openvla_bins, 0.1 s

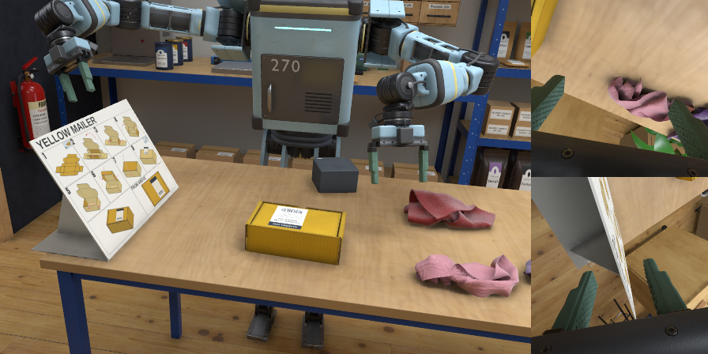R -461 -213 1149, 37 92 -11, 86 -39 -34, 50. L 312 2 1076, 3 100 1, 98 -3 18, 110. Base. Camera 571, 3 -93 -38

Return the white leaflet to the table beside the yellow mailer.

132 142 124 128 128 128 116 128 128 128 128 128 128 255 128 128 128
